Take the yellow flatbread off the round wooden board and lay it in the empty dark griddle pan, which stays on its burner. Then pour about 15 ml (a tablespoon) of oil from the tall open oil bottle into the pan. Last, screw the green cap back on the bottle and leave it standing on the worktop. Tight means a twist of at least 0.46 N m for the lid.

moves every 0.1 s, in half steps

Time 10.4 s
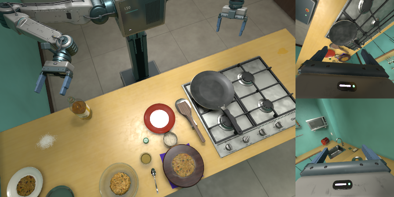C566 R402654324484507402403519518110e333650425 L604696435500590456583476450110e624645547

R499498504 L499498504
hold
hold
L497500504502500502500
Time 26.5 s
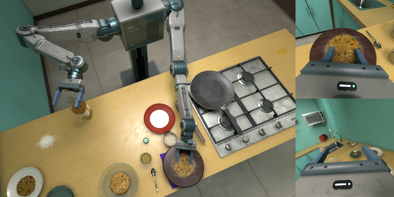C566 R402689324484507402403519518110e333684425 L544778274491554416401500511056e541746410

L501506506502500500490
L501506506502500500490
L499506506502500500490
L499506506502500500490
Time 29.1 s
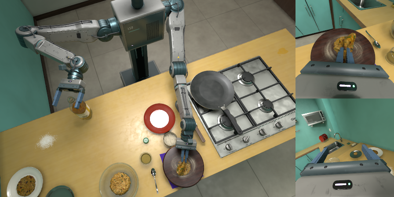C566 R402689324484507402403519518110e333684425 L544777275491555417401500511008e540748411

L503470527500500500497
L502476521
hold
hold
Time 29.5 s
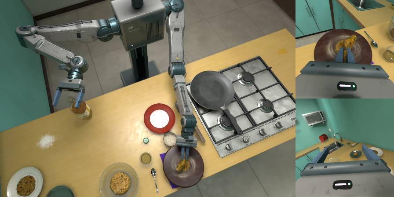C566 R402689324484507402403519518110e333684425 L544774278491555417401500511011e539754413

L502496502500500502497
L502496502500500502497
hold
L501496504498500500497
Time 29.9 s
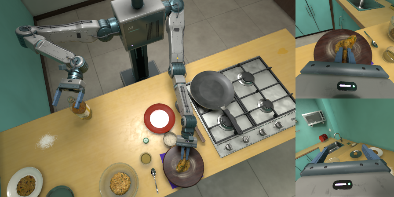C566 R402689324484507402403519518110e333684425 L544774278491555417401499511014e539754413

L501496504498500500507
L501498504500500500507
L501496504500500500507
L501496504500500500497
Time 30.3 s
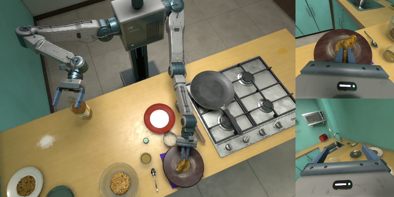C566 R402689324484507402403519518110e333684425 L544774278491555417401500511012e539754413

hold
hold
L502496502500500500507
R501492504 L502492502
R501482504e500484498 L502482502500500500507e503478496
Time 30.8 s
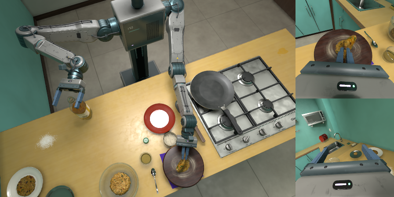C566 R402689324484507402403519518110e333684425 L544774278491555417401500511007e539754413

R501468504e500472498 L501470504500500500497e500466498
R501454504e499462496 L501454504500500500497e500452498
R499444506e502444498 L501444506e500444498
R499436504e506428503 L499434504500500500497e501440496
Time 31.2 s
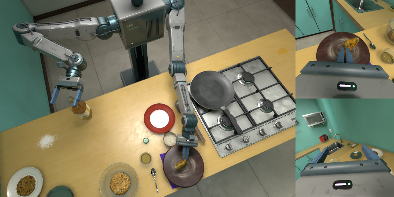C566 R402683324484507402403519517110e333678425 L544768278491555417401500511004e539748413

R501434504e507424505 L499432504e501440496
R501438504e506432503 L501438504e501442496
R501446504e502446498 L501446504500500500507e502444498
R501446504e500448498 L501446504e502444498
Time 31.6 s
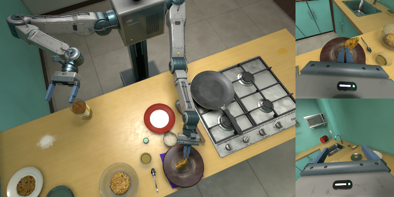C566 R402674324484507402403519518110e334666426 L544758278491555417401500511004e539739413

R499446504e500446498 L501444504e502442498
R499438504e500440498 L502434502e502434498
R501450508e501454494 L501452508e502444498
R501448504e502448498 L501448504e502444498
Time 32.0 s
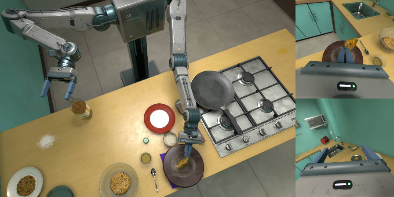C566 R402664324483507402403519518110e334658426 L544748278491555417401500511004e539730413

R502448502e502446498 L502448502e502444498
R502448502e502446498 L502448502e502444498
R501448504e501452496 L501450504e502444498
R501442506e500446498 L501442504e502442498
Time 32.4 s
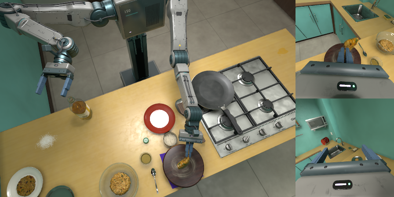C566 R402657324484507402403519518110e334649426 L544742278491555417401500511004e539722413

R501444506e500448498 L501442504e502442498
R501444506e502446498 L501442504e502442498
R501448504e501450496 L501448504e502444498
R501446504e500448498 L501446504e502442498
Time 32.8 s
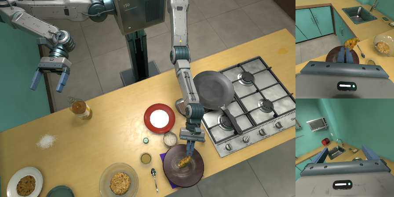C566 R402647324484507402403519517110e334641426 L544731278491555417401500511004e539713413

R499446504e500446498 L501446504e500442498
R499446504e502446498 L499444504e500442498
R501446504e502446498 L499446504e500444498
R501450504e501454496 L499450504e502444498
